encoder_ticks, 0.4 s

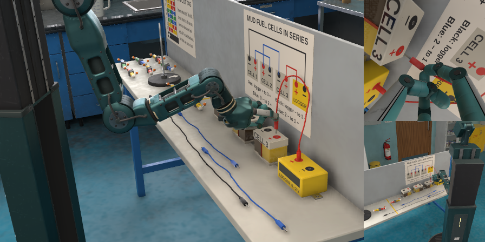R joints -13 6 107 8 -85 -16, 564 169 141, 81 47 -35, 30 18 94, 12, tips 0 28 104, 7 4 149, -6 4 149. Torso joints 697. Base. Camera 603 -1206 743, -20 89 -40, 98 19 -7
1902,2120,3266,2143,1081,1863,12,0,28,104,7,4,149,-6,4,149,697,0,0,2048

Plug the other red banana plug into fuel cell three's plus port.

1896,2107,3253,2135,1124,1860,12,0,28,104,-6,-3,140,7,-3,140,697,0,0,2048
